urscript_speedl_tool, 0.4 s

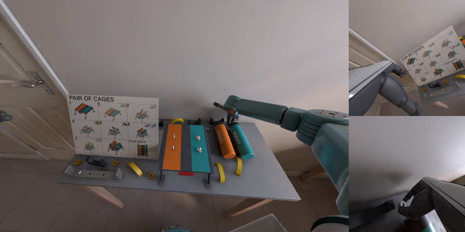R 351 526 505, 0 100 0, 84 0 55, 6, tips 15 31 124, 16 59 126, 7 44 67. L -370 177 132, 0 100 0, 26 0 -96, 96, tips 15 12 123, 21 -106 124, 4 -106 125. Base. Head -15 43. Camera 1329, 0 68 73, 100 0 0

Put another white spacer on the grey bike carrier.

speedl(in_tool([0.012, -0.085, -0.177, 0.00, 0.01, -0.20]), a=5) # right
rq_move(255) # right
set_thumb([0.000, 0.000, 0.000]) # right
set_index([0.000, 0.000, 0.000]) # right
set_middle([0.000, 0.000, -0.003]) # right
speedl(in_tool([0.000, 0.000, 0.000, 0.00, 0.00, 0.00]), a=5) # left
rq_move(0) # left
set_thumb([0.000, 0.000, 0.000]) # left
set_index([0.000, 0.000, 0.000]) # left
set_middle([0.000, 0.000, 0.000]) # left
set_base([0.000, 0.000, 0.000])
set_head([0.00, 0.00])
